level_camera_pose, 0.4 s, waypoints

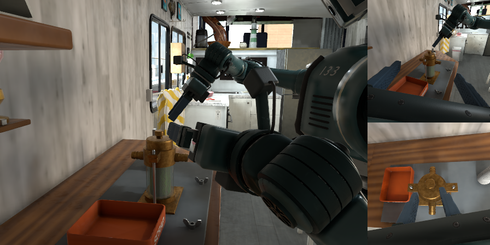R -30 137 784, -61 79 -3, -6 -1 100, 43. L 41 108 411, -29 7 95, 93 26 26, 110. Base. Camera 1316, 0 20 98, 100 0 0
R492534446439579497494499600043 L510527353471507595593526526110 B500500500

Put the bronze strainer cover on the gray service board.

R490539447439579497494499600043
